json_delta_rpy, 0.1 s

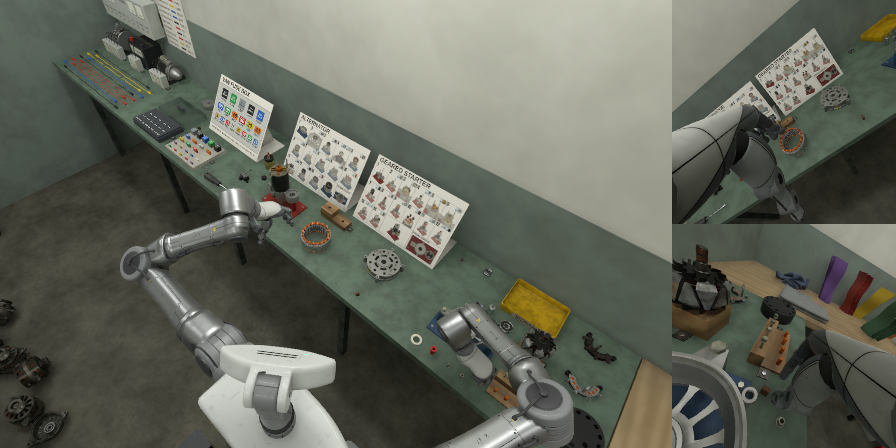R 609 -263 50, 16 -9 -98, -12 -99 7, 10, tips 16 32 134, 17 69 135, 7 47 80, -11 43 72. L 432 457 305, 0 0 -100, -100 0 0, 104, tips 9 10 133, 25 -112 135, 6 -113 135, -11 -113 131. Base. Camera -22 -208 1254, 49 44 -76, 68 -73 2

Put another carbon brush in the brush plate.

{"right": {"position": {"x": 2.9, "y": 0.0, "z": -3.6}, "rotation": {"roll": -0.1, "pitch": 0.1, "yaw": -1.6}, "grip": 0.09}}
